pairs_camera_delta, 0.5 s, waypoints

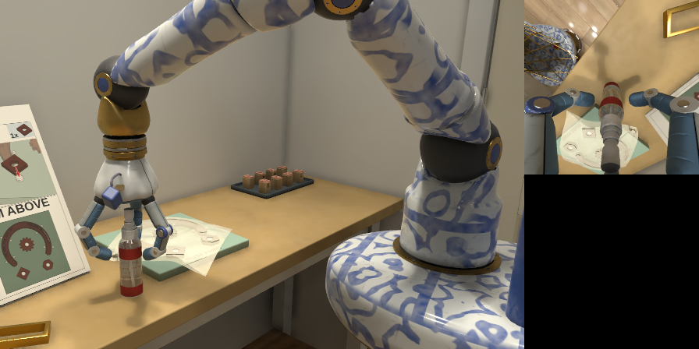R -198 117 750, -3 96 27, -89 -14 43, 53, tips 0 -34 135, 30 18 135, -30 18 136. Base. Camera 383, 3 -97 -26

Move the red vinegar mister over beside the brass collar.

position x=+0 y=+7 z=+1 rotation rx=-0.1 ry=+0.2 rz=+0.1 grip=-8 thumb thumb_x=+0 thumb_y=+5 thumb_z=-3 index index_x=-4 index_y=-2 index_z=-3 middle middle_x=+4 middle_y=-2 middle_z=-3 | base forward=+0 left=+0 turn_left=+0.0
